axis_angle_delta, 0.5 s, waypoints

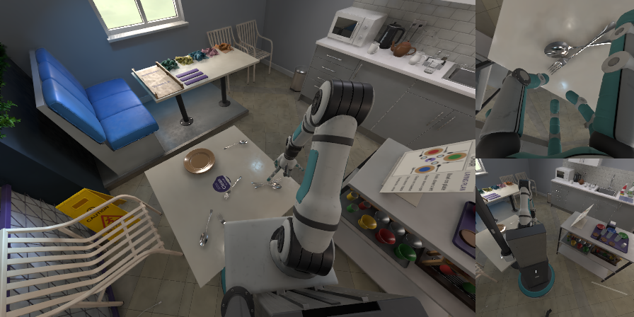R 495 -137 123, 0 0 -100, 98 22 0, 42, tips 0 -29 147, 113 -37 129, 17 23 147, -17 23 147, -111 -36 131. Base. Head -5 54. Camera 15 180 947, 58 -5 -81, -9 -100 0

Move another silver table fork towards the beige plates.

position: 0.2 0.9 -11.1; rotation: -0.26 0.18 0.95 1.4; gripper: 4.2; thumb: 0.0 0.0 0.0; index: -0.1 0.1 0.1; middle: 0.0 0.0 0.0; ring: 0.0 0.0 0.0; little: -0.1 0.0 -0.1
base: 0.0 0.0 0.0
